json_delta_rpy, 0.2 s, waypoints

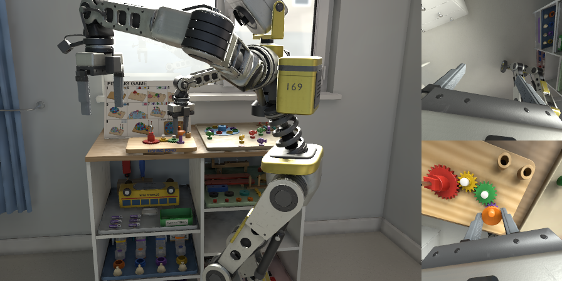R 474 -262 836, 7 -4 -100, -49 -87 0, 40. L 309 466 1061, 0 0 -100, 0 -100 0, 110. Base. Camera -246 1175 1197, 36 -90 -24, -93 -37 1

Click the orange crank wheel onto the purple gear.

{"right": {"position": {"x": 0.0, "y": 0.0, "z": -5.0}, "rotation": {"roll": 0.1, "pitch": 0.0, "yaw": 0.0}, "grip": 0.27}, "left": {"position": {"x": 0.2, "y": 0.0, "z": -0.1}}, "base": {"forward": 0.2, "left": 0.0, "turn_left": 0.0}}
